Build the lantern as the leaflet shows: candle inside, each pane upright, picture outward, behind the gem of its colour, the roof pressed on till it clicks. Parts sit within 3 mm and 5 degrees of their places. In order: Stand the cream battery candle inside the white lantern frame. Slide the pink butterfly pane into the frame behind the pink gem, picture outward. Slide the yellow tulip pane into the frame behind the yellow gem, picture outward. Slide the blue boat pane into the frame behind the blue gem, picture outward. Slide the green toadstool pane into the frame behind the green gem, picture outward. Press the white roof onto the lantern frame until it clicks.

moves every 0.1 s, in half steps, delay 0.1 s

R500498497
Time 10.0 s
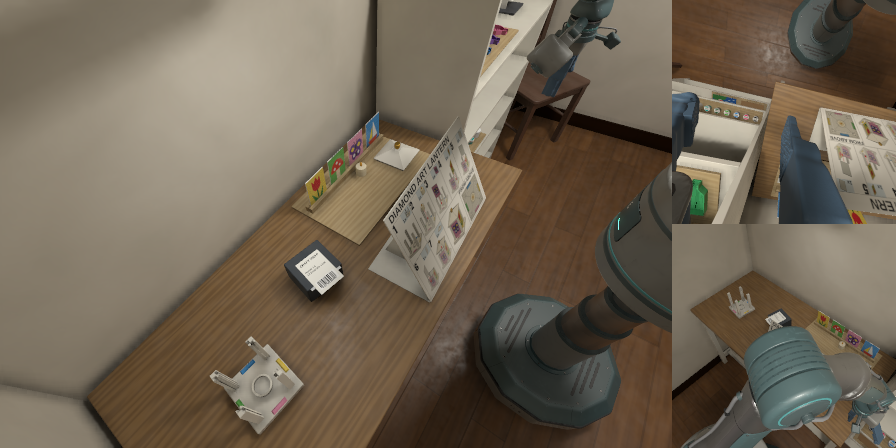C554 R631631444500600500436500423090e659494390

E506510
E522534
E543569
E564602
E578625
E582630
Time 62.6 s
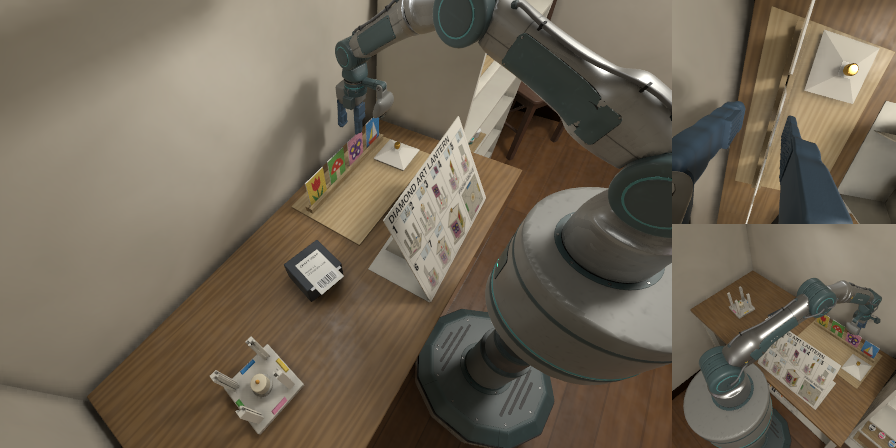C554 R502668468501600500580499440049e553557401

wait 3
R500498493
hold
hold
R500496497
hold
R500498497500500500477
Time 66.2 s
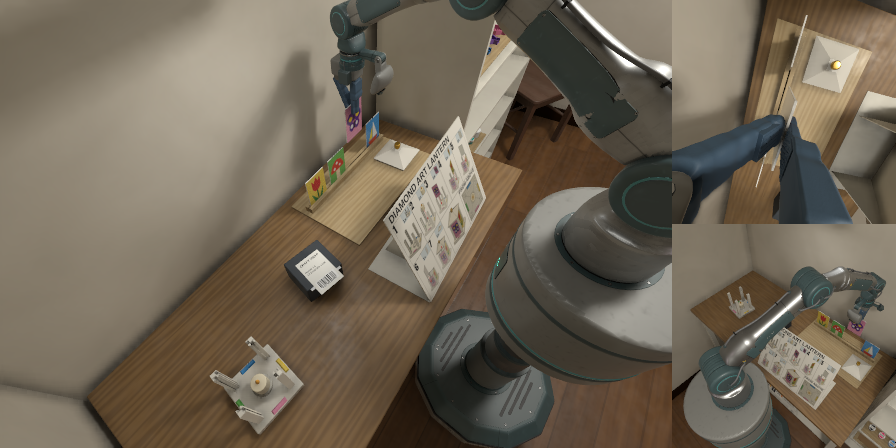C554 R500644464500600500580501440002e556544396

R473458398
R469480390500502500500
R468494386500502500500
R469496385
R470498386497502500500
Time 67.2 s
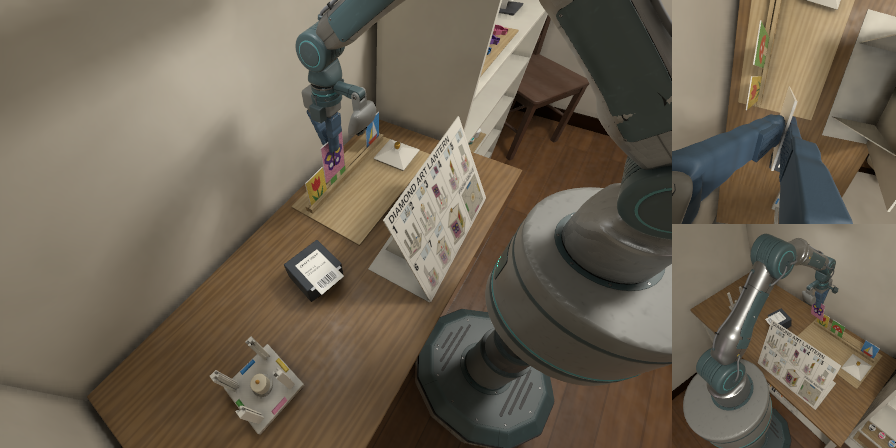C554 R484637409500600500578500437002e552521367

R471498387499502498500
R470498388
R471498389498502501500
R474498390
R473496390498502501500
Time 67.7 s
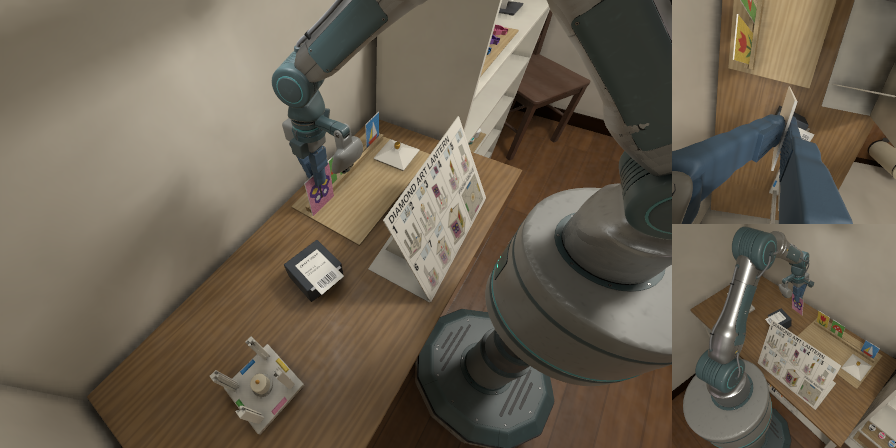C554 R475637378500600501577500436002e548517350

R471496388498502501500
R471496388
R473498389497502500500
R474498390497502500500
R474498390
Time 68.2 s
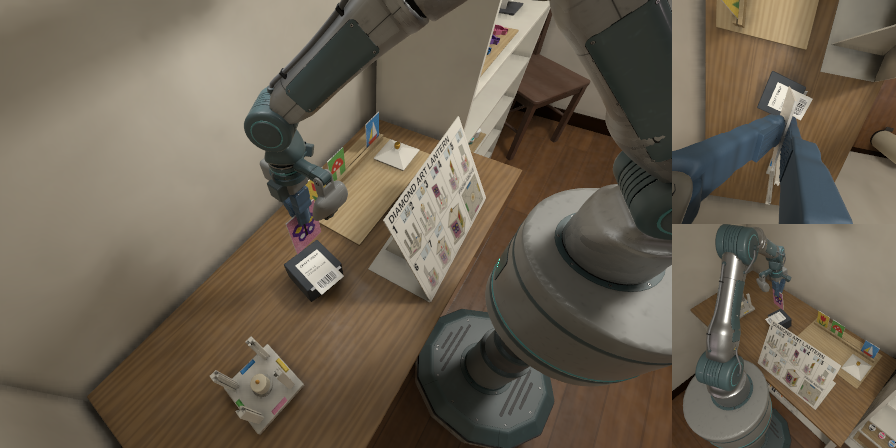C554 R468637352501600500576500435002e545517339

R472496389498502501500
R472496389
R473496388499502501500
R472496388
R472496388499502501500
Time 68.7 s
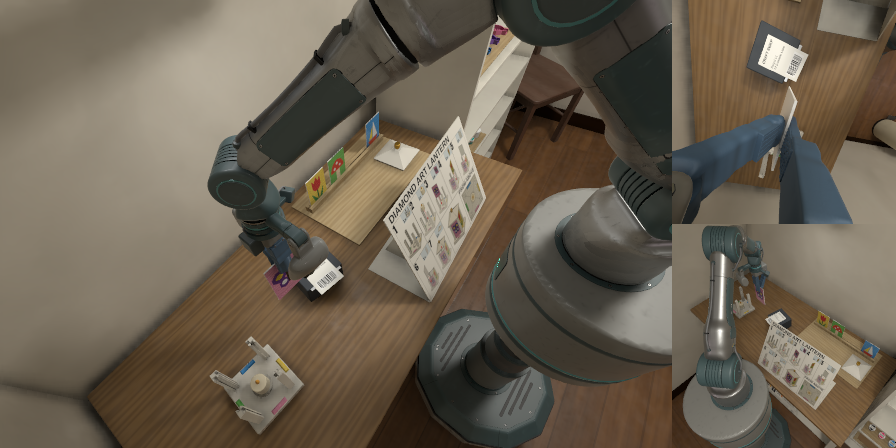C554 R460637323500600500574500433002e540520326

R473498390
R473498390499502499500
R472498390499502499500
R472496390499502501500
R473498391
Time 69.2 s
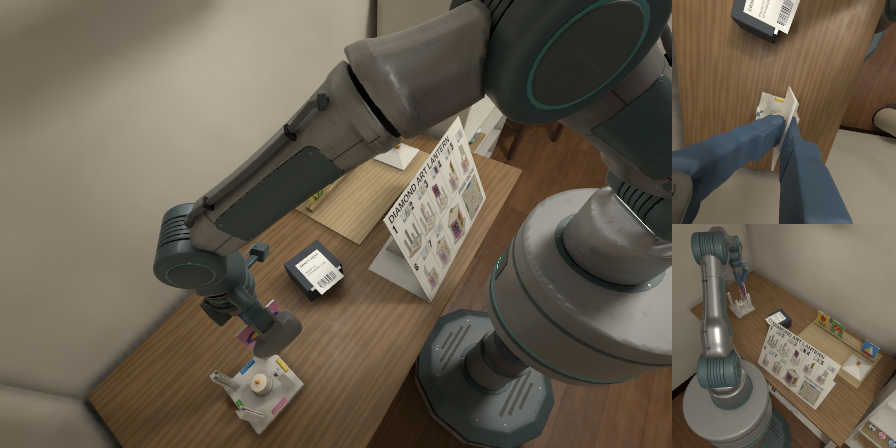C554 R452637295501600500573499432002e535527312

R478504400499502501500
R481512416
R489520450
R498522483
R503514500
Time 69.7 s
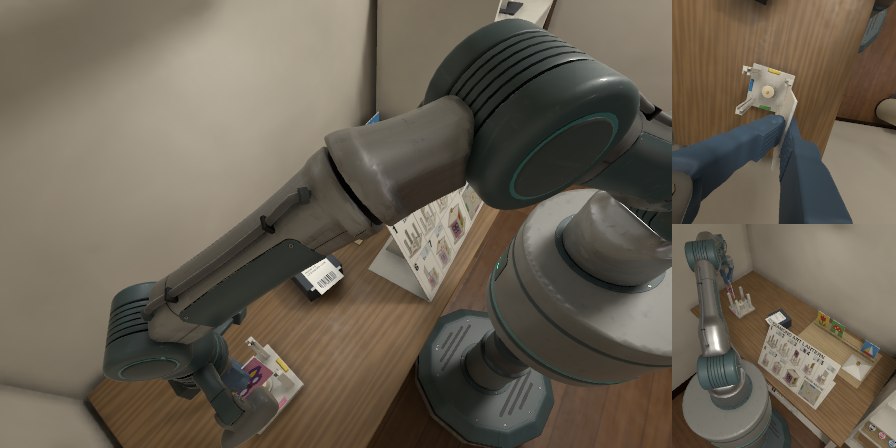C554 R447641275501600500572499431002e530539300

hold
hold
hold
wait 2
R504496504
hold
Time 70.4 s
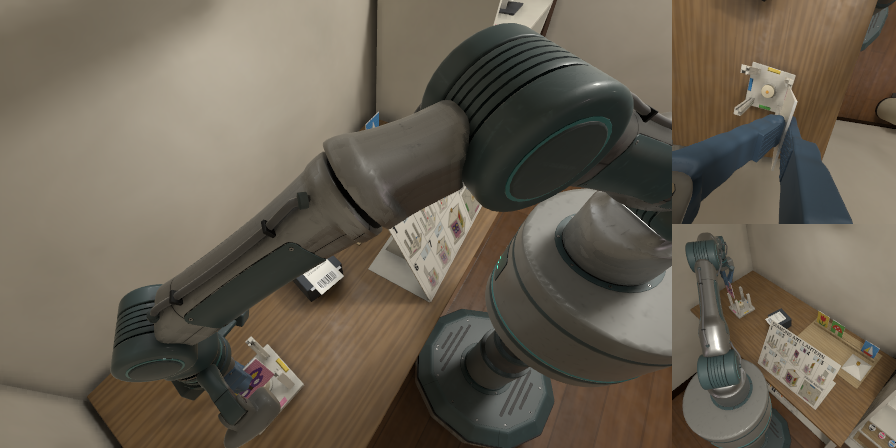C554 R447642275501600500572499431002e530539300

R506496503
hold
hold
R503504500
R503512500
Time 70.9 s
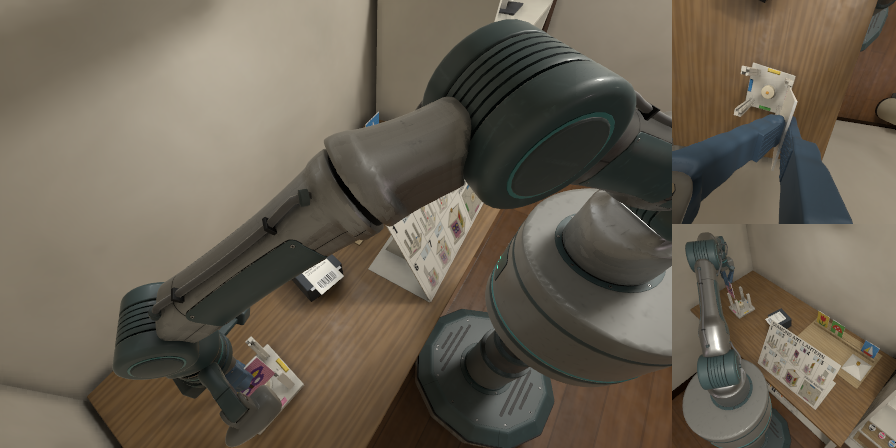C554 R447642275501600500572499431002e530538301

R504520499499500501500
R504524499
R503534500
R503548500
R503562500
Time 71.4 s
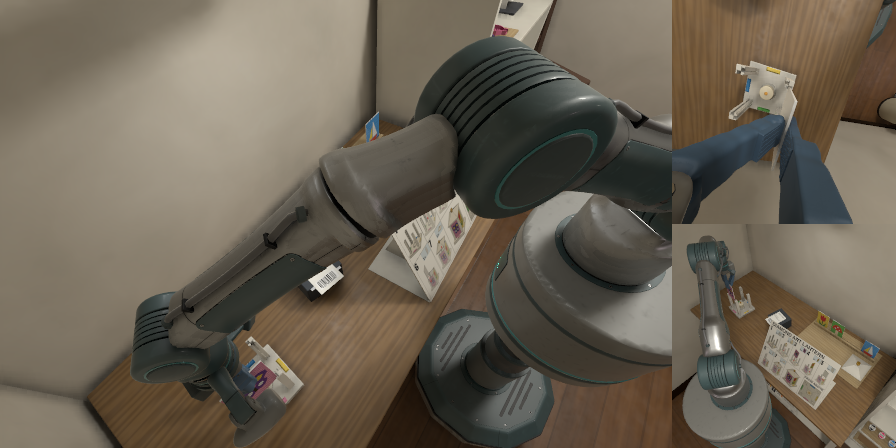C554 R447651275500600499572499431002e528542300

R503570500
R503572500
R503572500
R504568502
R504560502
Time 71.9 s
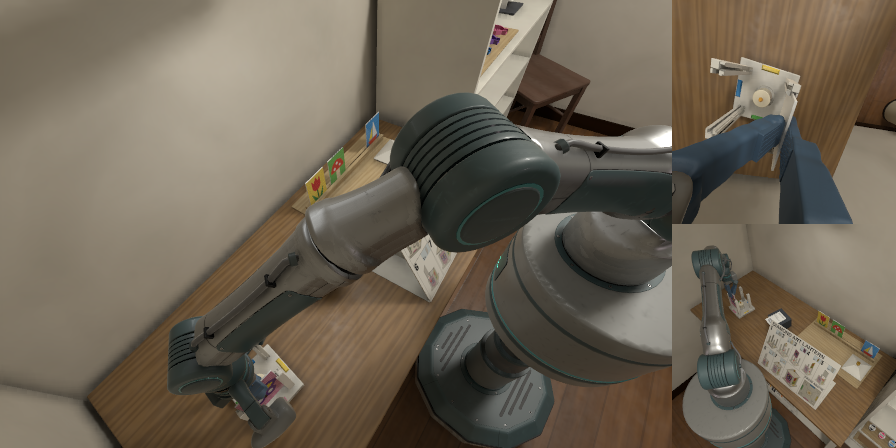C554 R447668275501600499572499431002e524551299

R503542500
R503526500
R503510500
hold
hold
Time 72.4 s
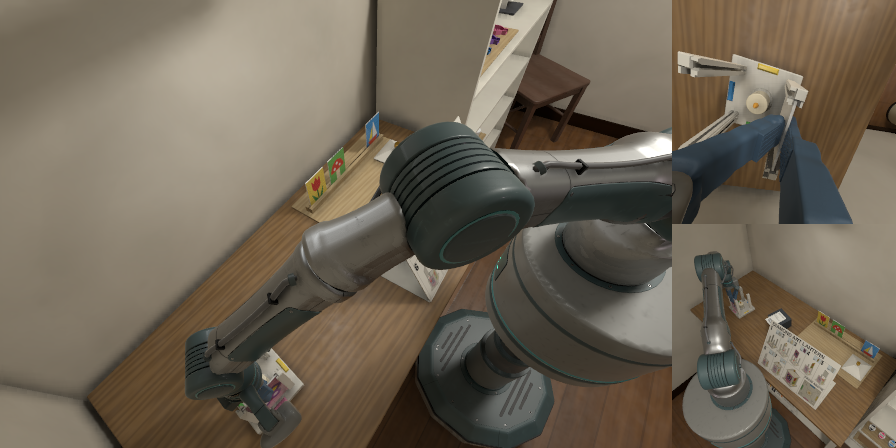C554 R447677275500600499573499431002e521557298

R503500500500500500520
hold
hold
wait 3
R504488502
R506478500
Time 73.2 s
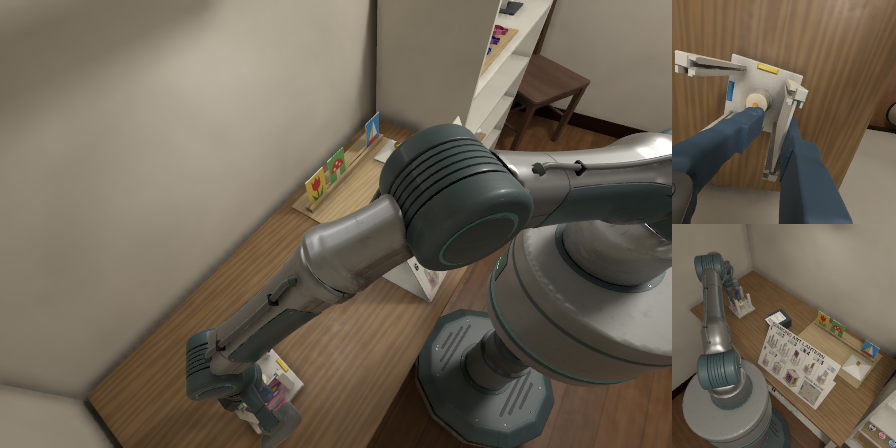C554 R447677275501600499573499431026e521557298

R507454499
R506428500
R508424523
R513446565
R517474599500498500500
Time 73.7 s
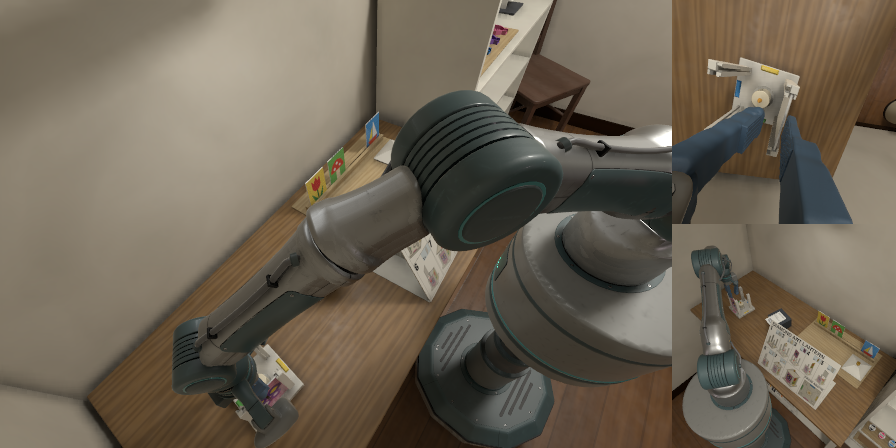C554 R448664278500600499573499431026e525546302

R517488614
R518494615500498500500
R519498614503498500500
R520498613503496500500
R520498613
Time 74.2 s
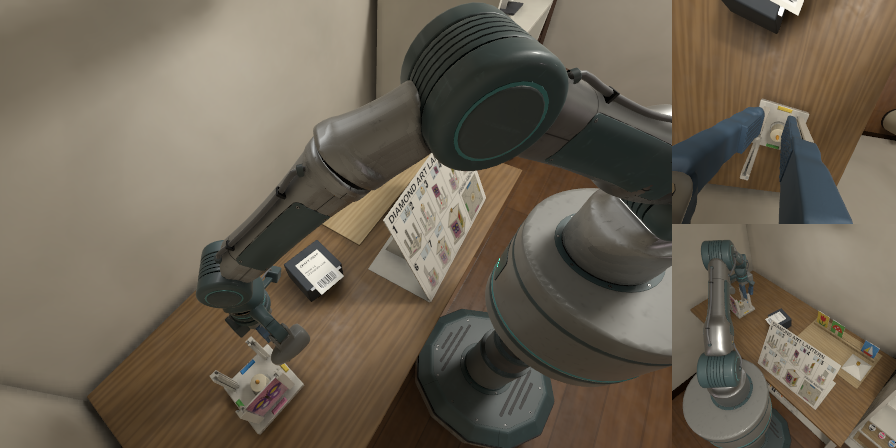C554 R452662306500600499574500433026e527538317

R518498616500498500500
R518498616500498500500
R519496614
R520498613503498500500
R520498613
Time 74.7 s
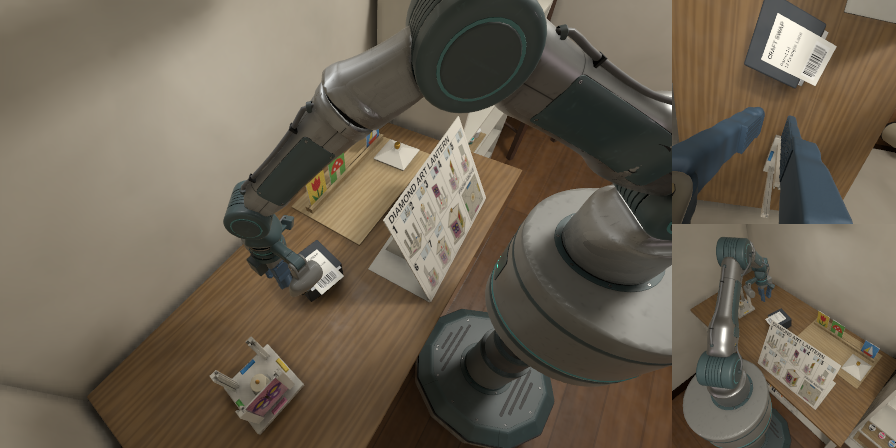C554 R456662336500600499575499434026e528535333

R519498613503496500500
R520498615
R519498615502498499500
R518498615502498499500
R518498615
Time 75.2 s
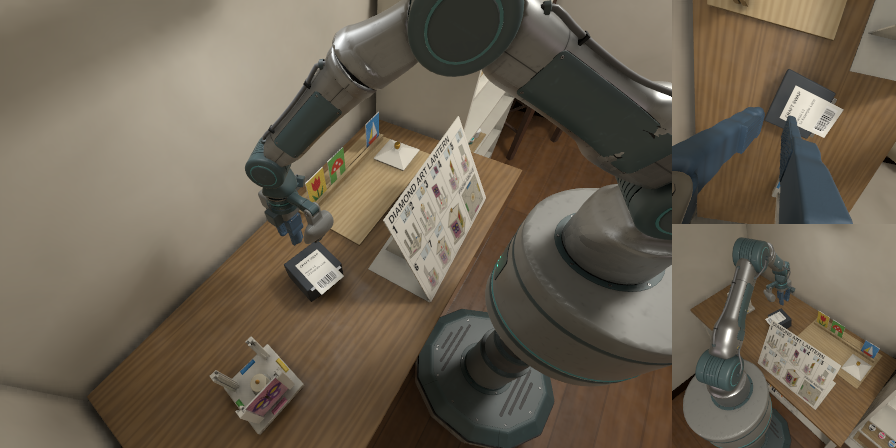C554 R460663362500600499577500436026e530535346

R519498614501498502500
R519496614501496502500
R520498613
R519498613
R518498613503498500500
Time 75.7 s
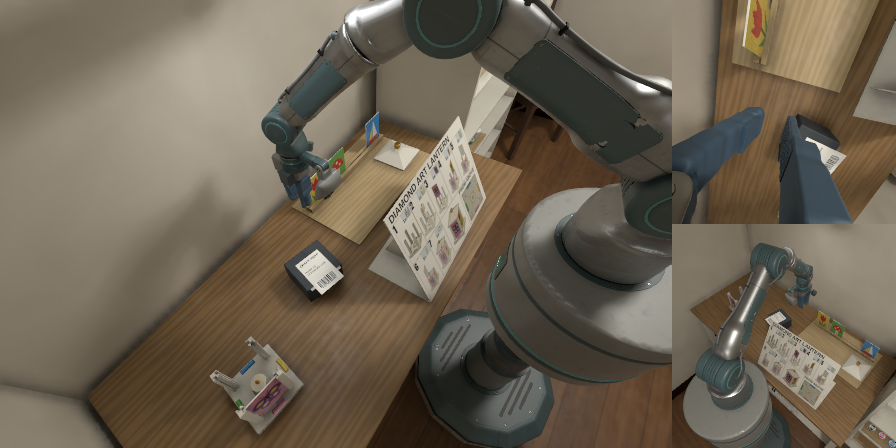C554 R465663394500600499579499438026e533540364

R518496613
R518502608503498500500
R518508598500498500500
R515518569500498500500
R508524534
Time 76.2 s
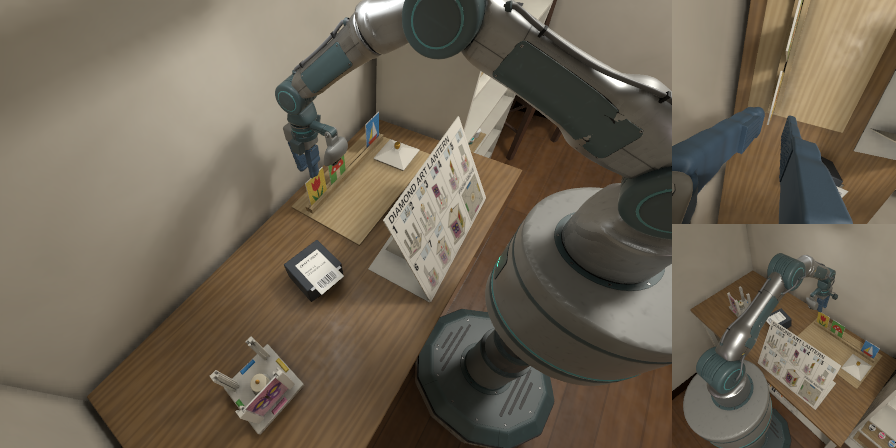C554 R468664419500600500580499439026e536547376

R502520506
hold
hold
hold
R502498499
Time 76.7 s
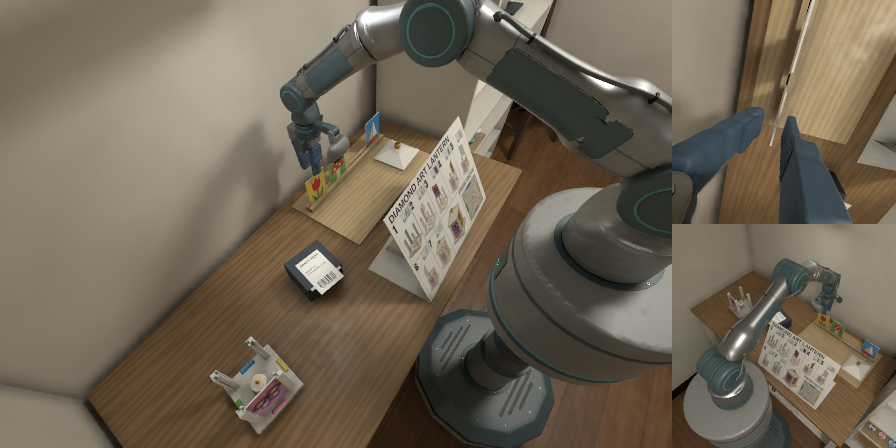C554 R469668423500600500580500440026e535551378

hold
hold
R502498496
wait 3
R500510500
R500524500
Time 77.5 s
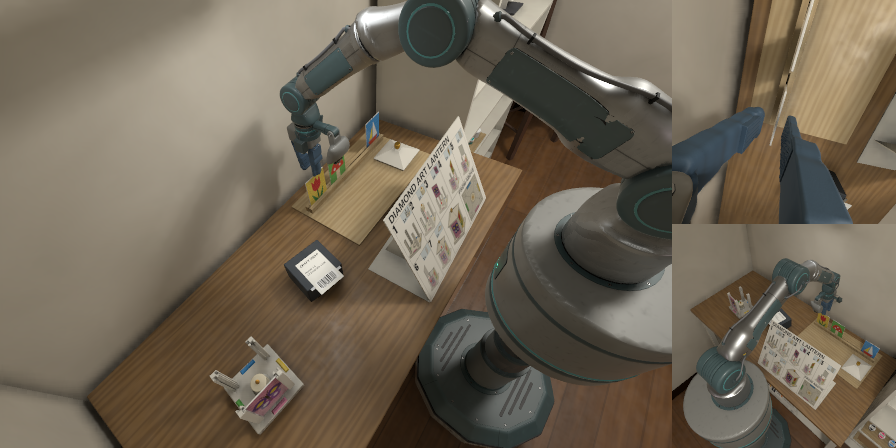C554 R469668423500600500580500440026e535551378

R500540500
R500546500
R500540503
R500528503
R500512503501498502500
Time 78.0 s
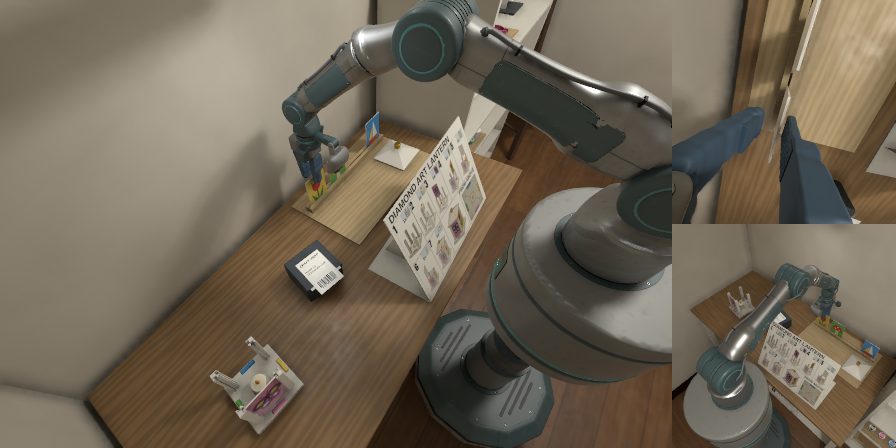C554 R468679424500600500580500440026e533559380

hold
R502496499
hold
R502496499500500500474
hold
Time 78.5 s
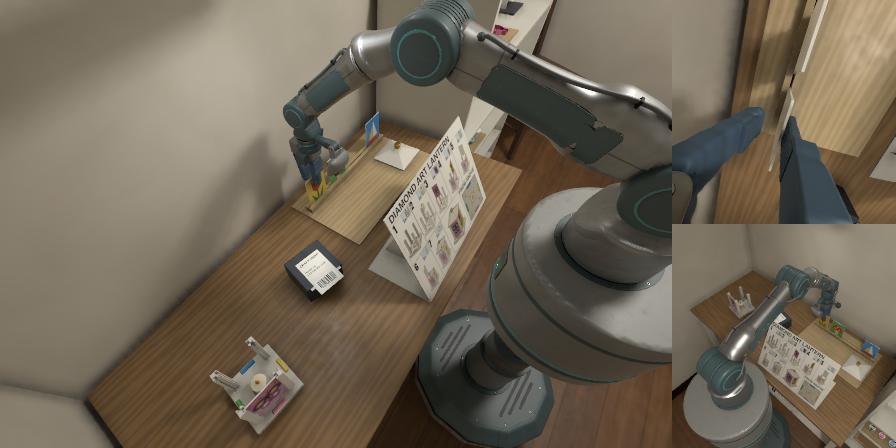C554 R468680424500600500580500440026e533560380

hold
hold
hold
hold
hold
R502484499
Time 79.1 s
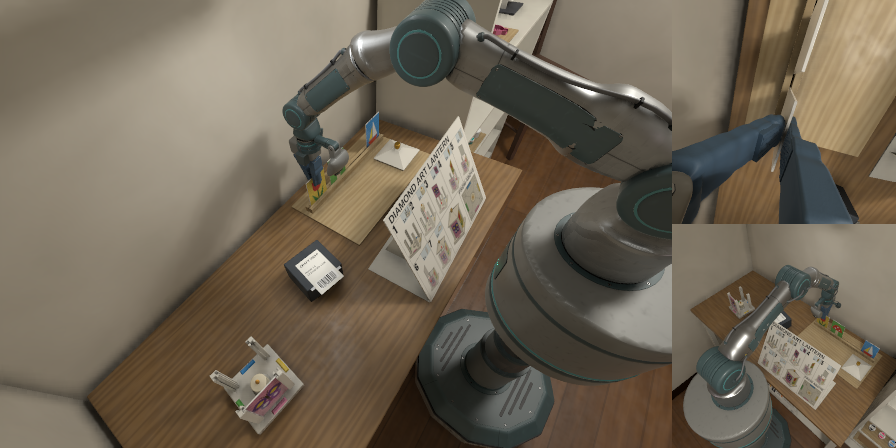C554 R468680424500600500580500440002e533560380

R502468499
R502440496
R502422489500498500500
R496422458500488500500
R490438423500476500500
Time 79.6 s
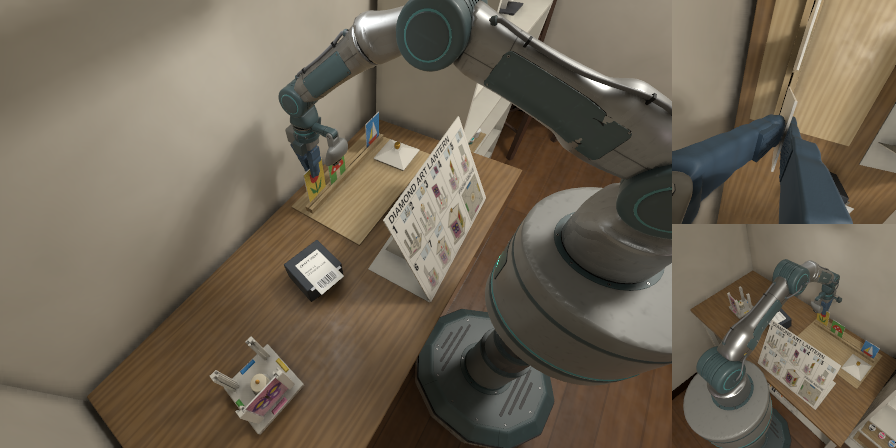C554 R467666421500600500582500443002e535550376

R487458397500468500500
R483468390499466498500
R485476388499466498500
R483476389500466500500
R486476387498464501500
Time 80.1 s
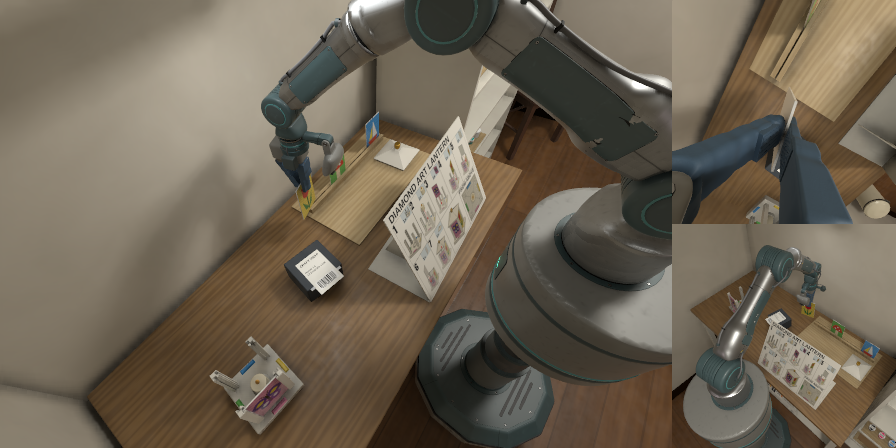C554 R463659396500600501594500466002e534540364

R485474389498464501500
R484474390498466500500
R485474389500466500500
R486474389500466498500
R485474389498466498500
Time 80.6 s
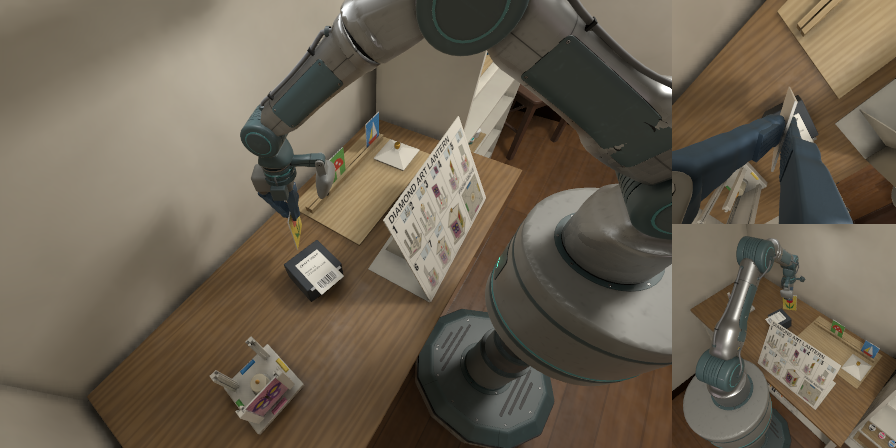C554 R459653368500600501600500497002e533532349

R484474390498464500500
R484474391498464502500
R486474389500466500500
R487474389500466500500
R485474389500466500500
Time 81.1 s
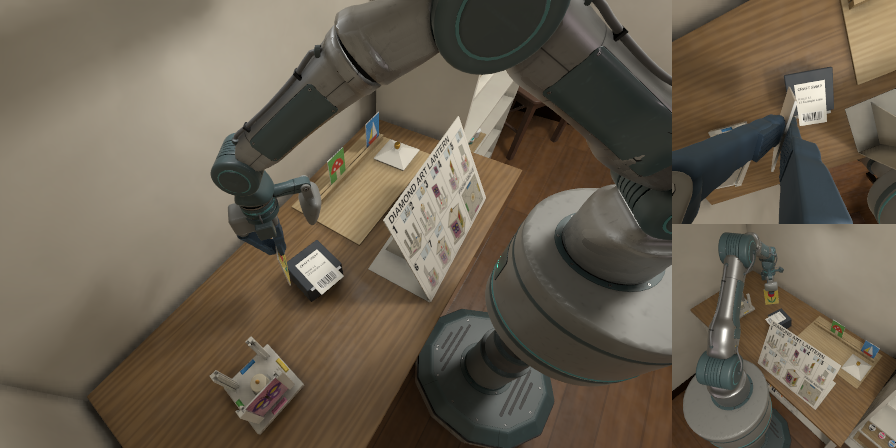C554 R454647339500600501596499528002e533529334

R485474390497466501500
R485474389498466499500
R487476390498464499500
R485476389500464500500
R485476392499466502500
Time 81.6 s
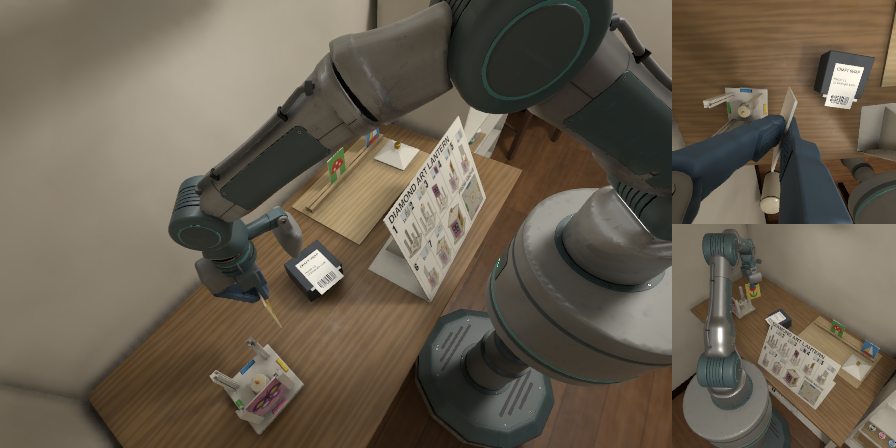C554 R449641311501600501583499556002e532530319

R489484403499470502500
R492494421499476502500
R495510455499486501500
R500520483
R503516500
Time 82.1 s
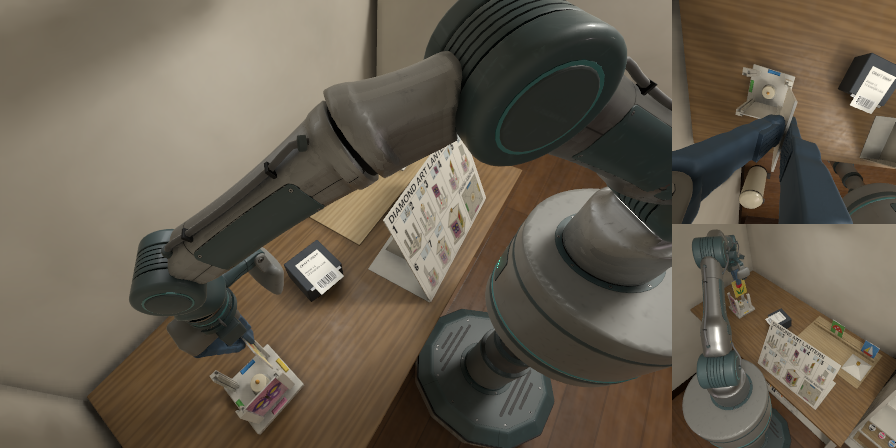C554 R446641292500600501569499572002e530535308

hold
R504496501500500500500
hold
R503498500
R504504501
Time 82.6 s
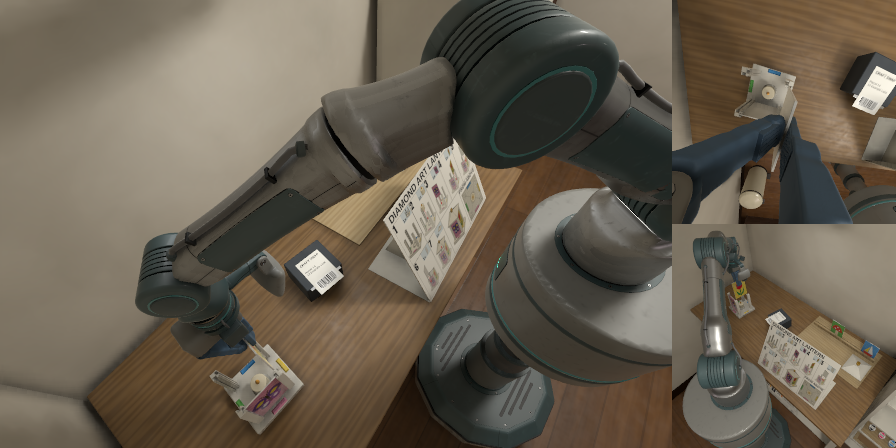C554 R446642292500600501569499572002e530535309

R507510502
R507518502
R504524501
R503536500
R503548500
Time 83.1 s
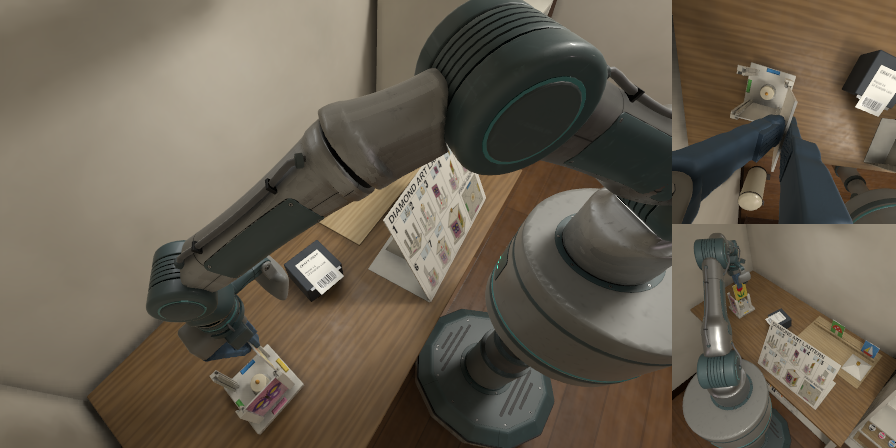C554 R446647292500600501569500572002e529537308

R503562500
R503570500
R503572500
R504570501
R504566501
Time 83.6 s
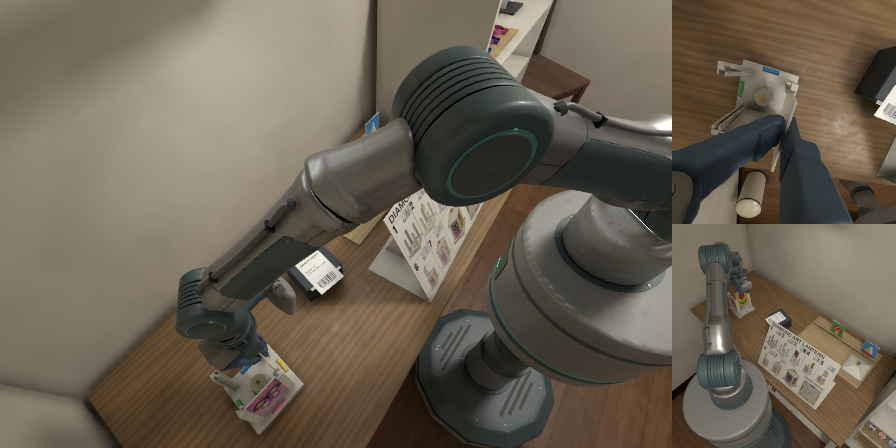C554 R446665292500600501569499572002e524545307

R504560501
R503542500
R503526500
hold
R504500501
